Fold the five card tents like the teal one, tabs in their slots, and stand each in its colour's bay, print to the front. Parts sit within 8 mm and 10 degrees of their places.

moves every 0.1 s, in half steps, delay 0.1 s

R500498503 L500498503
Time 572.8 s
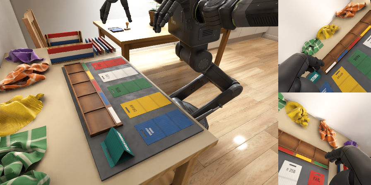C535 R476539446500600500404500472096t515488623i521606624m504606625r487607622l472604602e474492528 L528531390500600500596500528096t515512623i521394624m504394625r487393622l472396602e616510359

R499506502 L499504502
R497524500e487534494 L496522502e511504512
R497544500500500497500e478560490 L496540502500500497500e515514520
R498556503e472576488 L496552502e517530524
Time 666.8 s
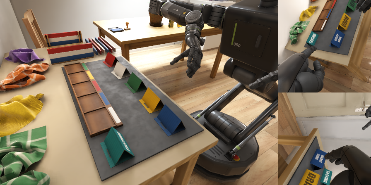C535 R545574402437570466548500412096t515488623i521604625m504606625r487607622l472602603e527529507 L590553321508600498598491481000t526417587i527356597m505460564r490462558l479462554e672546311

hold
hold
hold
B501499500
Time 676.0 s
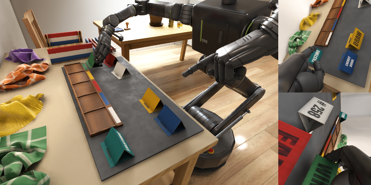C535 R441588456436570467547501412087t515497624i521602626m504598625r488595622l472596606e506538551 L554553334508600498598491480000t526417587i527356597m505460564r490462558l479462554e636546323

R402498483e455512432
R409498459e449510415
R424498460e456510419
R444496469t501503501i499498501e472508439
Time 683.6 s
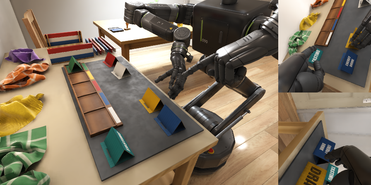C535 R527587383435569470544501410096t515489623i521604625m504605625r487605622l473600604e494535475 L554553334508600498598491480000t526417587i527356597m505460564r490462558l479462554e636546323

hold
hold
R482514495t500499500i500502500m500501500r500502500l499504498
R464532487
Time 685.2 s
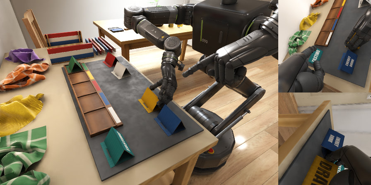C535 R518596379435569470544501410093t515491624i521598626m504598625r487597622l472599605e493541477 L554553334508600498598491480000t526417587i527356597m505460564r490462558l479462554e636546323

Rt500504501i500504499m500501500r500499500l500499501
Ri500503499
Rt500505501i500501500m500499500
Ri500499500m500499500
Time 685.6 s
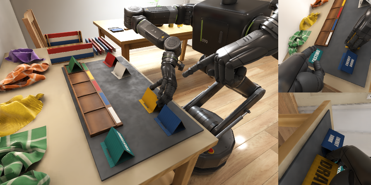C535 R518596379435569470544502410090t515495625i521602625m504598625r487597622l472597606e493541477 L554553334508600498598491480000t526417587i527356597m505460564r490462558l479462554e636546323

Rr500499500l500499501
Ri500497501m500499500r500498500
Rt500502500l500498501
R501496503r500498500
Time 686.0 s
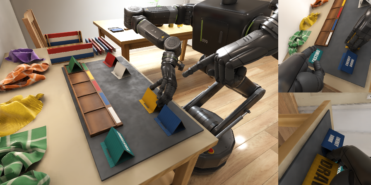C535 R518596379435569470544502410089t515496625i521601626m504597625r487595622l472595607e493541477 L554553334508600498598491480000t526417587i527356597m505460564r490462558l479462554e636546323

R501490503m500499500
R499478502
R492464498e500468500
R481456494t500503501
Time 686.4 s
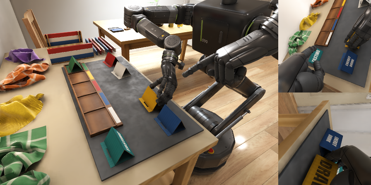C535 R518593379435569470544501410088t515496624i521601626m504596625r487594622l472595607e493538477 L554553334509600498598491480000t526417587i527356597m505460564r490462558l479462554e636546323

R452466483
R427482476500498500500
R402494487
R396496511500496500500e489482549
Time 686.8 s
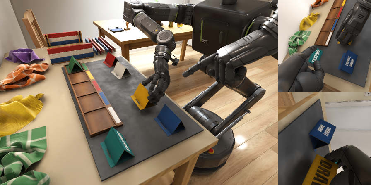C535 R503589375435570469545502410088t515496625i521601626m504596625r487594622l472595607e493534480 L554553334509600498598491480000t526417587i527356597m505460564r490462558l479462554e636546323

R401496551e486480575
R419498581e487484593
R430498598e491488604
R430498603e497488610
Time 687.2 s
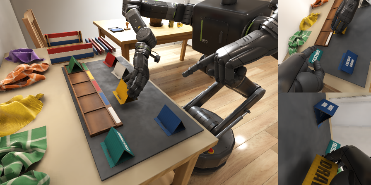C535 R488588388435569468546502411088t515496625i521601626m504596625r487594622l472595607e490531497 L554553334508600498598491480000t526417587i527356597m505460564r490462558l479462554e636546323

R430498603e504484605
R432498599500498500500e511476600
R432498599e518466588
R432498599e524458581
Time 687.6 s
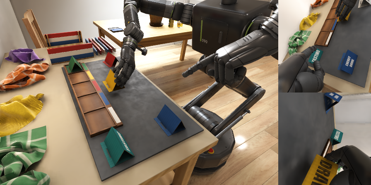C535 R473588409436569467547502412088t515496625i521601626m504596625r487594622l472595607e492527517 L554553334508600498598491480000t526417587i527356597m505460564r490462558l479462554e636546323

R430498603
R434500596501500498500
R449500572
R463496542499502502500e514460503
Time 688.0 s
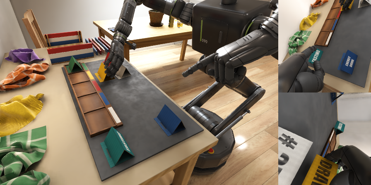C535 R462588425436570467547501412088t515496625i521601626m504596625r487594622l472595607e498514526 L554553334508600498598491480000t526417587i527356597m505460564r490462558l479462554e636546323

R477498521e501540535
R478500527500500500500e498592563
R482498533e503584561
R482498536e507550541
